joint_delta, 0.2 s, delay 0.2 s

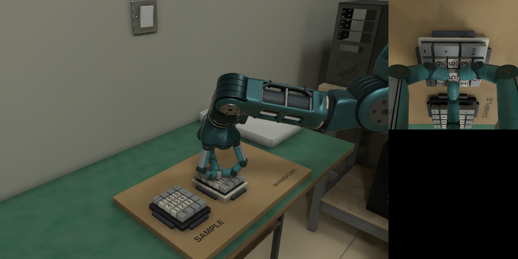R joints -13 17 82 -39 -85 -113, 507 23 913, -1 -3 -100, -55 83 -2, 14, tips 0 -16 137, 14 8 137, -13 7 137. Torso joints 814. Base. Camera 362 683 1350, 27 -86 -43, -95 -30 0

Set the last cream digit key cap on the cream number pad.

R500500488499510508497t500501500i499499500m501500500
